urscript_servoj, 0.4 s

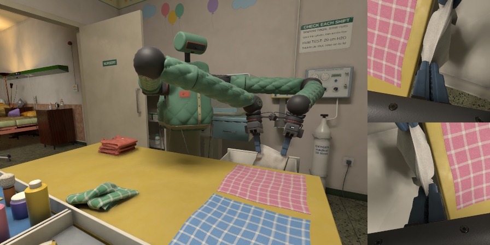R joints 97 7 -109 112 72 -76 62, 610 196 885, 31 -1 -95, 69 -69 23, 3. L joints 85 64 -96 118 92 -65 -79, 676 271 885, 4 -31 -95, -76 61 -23, 2. Torso joints 648. Base. Camera 1330 -297 1143, -97 20 -16, 21 98 -2
servoj([1.7013, 0.1208, -1.9035, 1.9475, 1.2563, -1.3255, 1.0871]) # right
rq_move(249) # right
servoj([1.4801, 1.1120, -1.6783, 2.0515, 1.5989, -1.1409, -1.3715]) # left
rq_move(251) # left
set_torso([0.648])
set_base([0.000, 0.000, 0.0000])

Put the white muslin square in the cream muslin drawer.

servoj([1.6923, 0.0755, -1.9735, 1.9271, 1.1824, -1.3602, 1.1400]) # right
rq_move(255) # right
servoj([1.4181, 1.1205, -1.6855, 2.0449, 1.5348, -1.0023, -1.3812]) # left
rq_move(255) # left
set_torso([0.646])
set_base([0.000, 0.000, -0.0002])
